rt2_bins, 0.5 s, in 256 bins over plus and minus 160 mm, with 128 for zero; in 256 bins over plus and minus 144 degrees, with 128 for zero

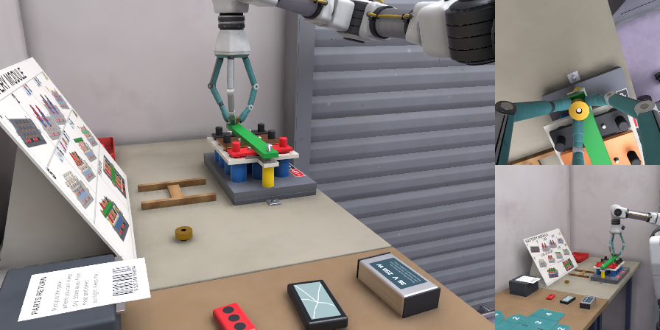R 415 -551 109, 0 0 -100, -61 80 0, 21, tips 0 -15 198, 17 8 199, -15 9 199. Base. Camera 709 389 320, -31 -90 -31, -94 33 -1

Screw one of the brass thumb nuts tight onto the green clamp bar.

0 127 128 128 128 128 74 245 128 128 128 128 129 128 128 128 128 128 128 128
